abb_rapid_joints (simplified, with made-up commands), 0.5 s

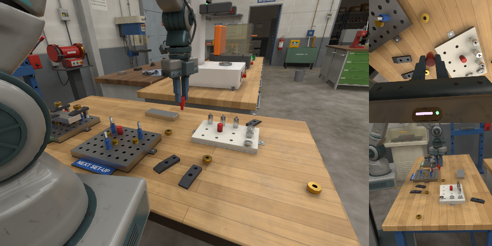R joints 30 22 13 115 -7 44 -63, 479 -151 164, 0 -1 -100, 77 -64 1, 19. Torso joints 543. Base. Camera -71 -238 342, 89 13 -44, 13 -99 -3
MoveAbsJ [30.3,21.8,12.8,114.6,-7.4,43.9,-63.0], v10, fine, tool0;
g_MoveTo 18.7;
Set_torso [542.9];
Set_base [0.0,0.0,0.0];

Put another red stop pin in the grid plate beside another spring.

MoveAbsJ [17.5,16.4,16.2,123.1,-7.2,41.2,-46.5], v300, fine, tool0;
g_MoveTo 0.0;
Set_base [0.1,0.0,0.0];
